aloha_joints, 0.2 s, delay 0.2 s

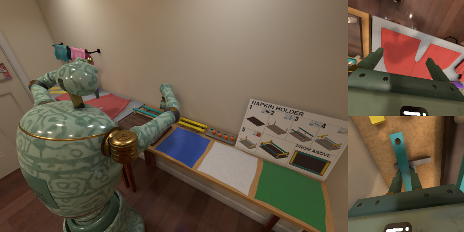R joints 99 11 -76 54 116 -116 -6, 671 -109 25, 1 0 -100, -100 7 -1, 21. L joints 125 74 -81 118 164 -143 104, 432 355 190, 0 0 -100, 0 100 0, 110. Torso joints 173. Base. Camera -167 -610 687, 73 39 -57, 47 -88 0
[2.181, 1.288, -1.418, 2.055, 2.859, -2.497, 1.812, 1.00, 1.731, 0.200, -1.333, 0.937, 2.017, -2.031, -0.109, 0.19, 0.173, 0.000, 0.000, 0.000]

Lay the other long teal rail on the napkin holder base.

[2.182, 1.289, -1.418, 2.056, 2.860, -2.498, 1.813, 1.00, 1.745, 0.204, -1.332, 0.946, 2.038, -2.051, -0.091, 0.00, 0.173, 0.000, 0.000, 0.000]
